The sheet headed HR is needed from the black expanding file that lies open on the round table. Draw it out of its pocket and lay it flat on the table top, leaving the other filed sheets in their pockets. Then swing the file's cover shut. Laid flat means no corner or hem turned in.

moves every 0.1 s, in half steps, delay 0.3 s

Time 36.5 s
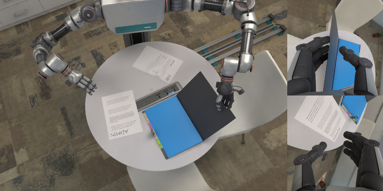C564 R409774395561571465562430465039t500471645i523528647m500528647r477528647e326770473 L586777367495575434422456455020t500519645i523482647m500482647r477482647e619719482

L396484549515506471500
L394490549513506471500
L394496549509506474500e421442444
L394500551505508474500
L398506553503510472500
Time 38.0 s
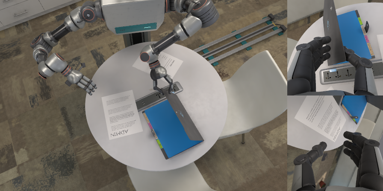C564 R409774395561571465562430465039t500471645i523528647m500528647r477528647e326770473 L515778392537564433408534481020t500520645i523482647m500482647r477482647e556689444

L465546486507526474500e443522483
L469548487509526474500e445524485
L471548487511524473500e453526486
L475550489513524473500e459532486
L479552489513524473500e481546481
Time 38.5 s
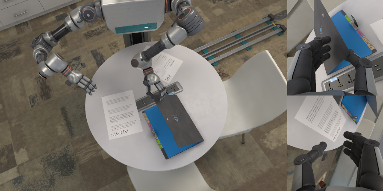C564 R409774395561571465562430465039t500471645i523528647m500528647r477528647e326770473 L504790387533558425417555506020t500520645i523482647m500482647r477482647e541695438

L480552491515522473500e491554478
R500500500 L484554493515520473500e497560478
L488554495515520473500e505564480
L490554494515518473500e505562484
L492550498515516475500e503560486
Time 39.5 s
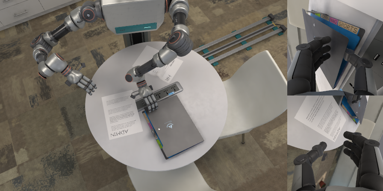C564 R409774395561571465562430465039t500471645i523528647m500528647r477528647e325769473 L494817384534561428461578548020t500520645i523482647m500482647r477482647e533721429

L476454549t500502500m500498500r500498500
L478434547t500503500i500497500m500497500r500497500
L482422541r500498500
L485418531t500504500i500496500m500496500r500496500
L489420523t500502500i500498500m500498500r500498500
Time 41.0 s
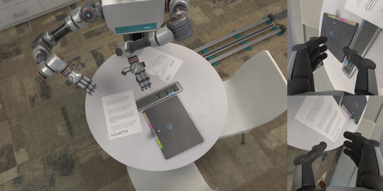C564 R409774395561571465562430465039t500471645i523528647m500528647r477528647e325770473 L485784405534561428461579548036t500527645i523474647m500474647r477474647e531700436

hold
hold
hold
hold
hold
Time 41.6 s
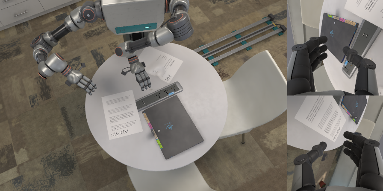C564 R409774395561571465562430465039t500471645i523528647m500528647r477528647e325770473 L485784405534561428461579548036t500527645i523474647m500474647r477474647e531700436

done
